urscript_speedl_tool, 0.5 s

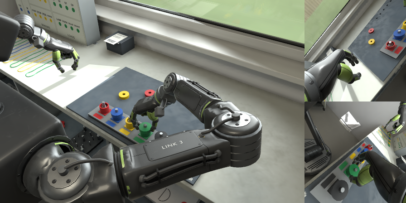R -41 646 620, 0 100 -1, -93 1 36, 37, tips 14 21 124, 24 72 125, 7 74 125, -10 41 57, -21 41 52. L -354 550 863, -1 100 -1, -84 -1 -54, 31, tips 15 -24 124, 24 -70 125, 6 -70 125, -10 -40 66, -21 -39 60. Base. Camera 709, -2 65 76, 100 2 0

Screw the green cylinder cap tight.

speedl(in_tool([0.001, 0.001, 0.001, 0.01, -0.01, 1.20]), a=5) # right
rq_move(195) # right
set_thumb([0.000, 0.000, 0.000]) # right
set_index([0.000, 0.000, 0.000]) # right
set_middle([0.000, 0.000, 0.000]) # right
set_ring([0.001, 0.003, -0.001]) # right
set_little([0.000, 0.000, 0.000]) # right
speedl(in_tool([0.000, 0.000, 0.000, 0.00, 0.00, 0.00]), a=5) # left
rq_move(174) # left
set_thumb([0.000, 0.000, 0.000]) # left
set_index([0.000, 0.000, 0.000]) # left
set_middle([0.000, 0.000, 0.000]) # left
set_ring([0.000, 0.000, 0.000]) # left
set_little([0.000, 0.000, 0.000]) # left
set_base([0.000, 0.000, 0.000])
